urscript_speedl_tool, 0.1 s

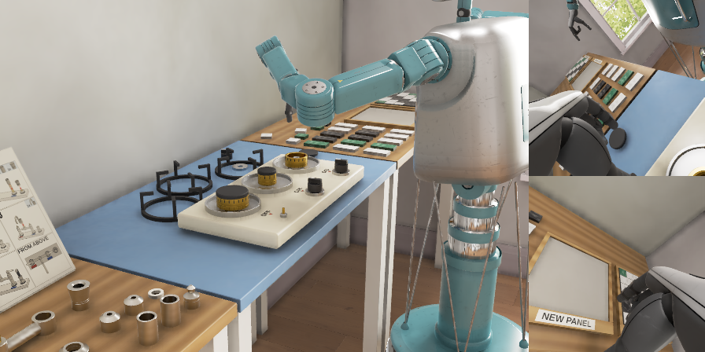R 653 425 2382, 0 100 0, -55 0 84, 60, tips 15 -4 124, 15 98 126, 6 44 74. L 94 448 1840, 0 100 0, -65 0 -76, 48, tips 15 -4 124, 16 -90 125, 6 -44 75. Base. Camera 628, -1 33 95, 100 2 0

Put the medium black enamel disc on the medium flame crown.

speedl(in_tool([0.000, 0.000, 0.000, 0.00, 0.00, 0.00]), a=5) # right
rq_move(98) # right
set_thumb([0.000, 0.000, 0.000]) # right
set_index([0.000, 0.000, 0.000]) # right
set_middle([0.000, 0.000, 0.000]) # right
speedl(in_tool([-0.054, -0.114, 0.105, 0.00, 0.00, 0.00]), a=5) # left
rq_move(128) # left
set_thumb([0.000, 0.000, 0.000]) # left
set_index([0.000, 0.000, 0.000]) # left
set_middle([0.000, 0.000, 0.000]) # left
set_base([0.000, 0.000, 0.00])
